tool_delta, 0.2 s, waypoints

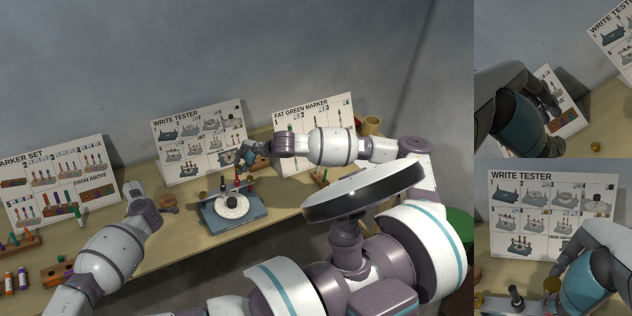R 17 1109 1163, -48 86 -14, -27 1 96, 11, tips 22 36 153, 23 80 155, 9 55 79. L -350 1070 935, -29 89 35, 40 44 -80, 30, tips 21 -33 154, 34 -83 155, 9 -84 154. Base. Camera 1309, 1 67 74, 100 -1 0

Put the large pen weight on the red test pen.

R502500506500500500489t501508498i501491498m500500500 L500500500500500500499i500499500m500501500 B500500500
